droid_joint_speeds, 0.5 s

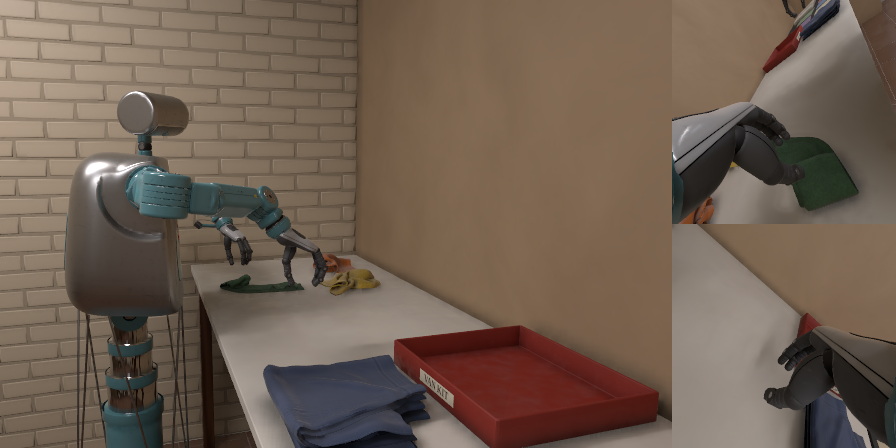R joints 59 96 -60 135 54 -62 63, 400 -395 183, 0 0 -100, 98 -21 0, 42, tips 16 19 124, 21 75 125, 4 75 125. L joints 63 86 -81 125 95 -29 -30, 378 271 102, 8 -11 -99, -55 82 -14, 45, tips 15 -17 125, 21 -77 125, 4 -77 126. Torso joints 324. Base. Camera -40 -1695 520, 37 92 -14, 93 -37 1

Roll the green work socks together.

[0.00, 0.00, 0.00, 0.00, 0.00, 0.00, 0.00, 0.56, 0.000, 0.000, 0.000, 0.000, 0.000, 0.000, 0.000, 0.000, 0.000, -0.13, 0.06, -0.04, -0.19, 0.72, 0.03, -0.96, 0.71, 0.002, -0.031, -0.004, 0.000, 0.019, -0.002, 0.000, 0.012, -0.002, 0.000, 0.000, 0.000, 0.000]
